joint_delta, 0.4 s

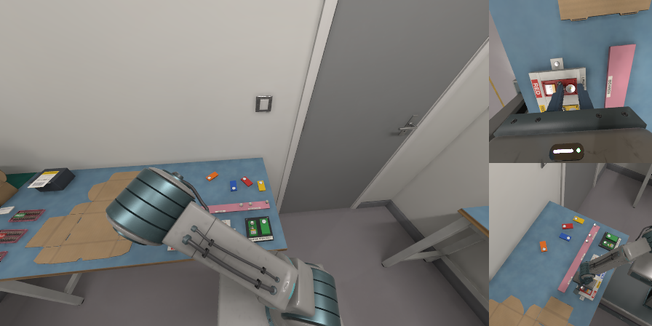R joints -74 45 -25 104 30 38 119, 351 419 30, 0 0 -100, 100 4 0, 26. Torso joints 537. Base. Camera 6 146 733, 73 -4 -68, -5 -100 0

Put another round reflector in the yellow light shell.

R499480492509491510499500
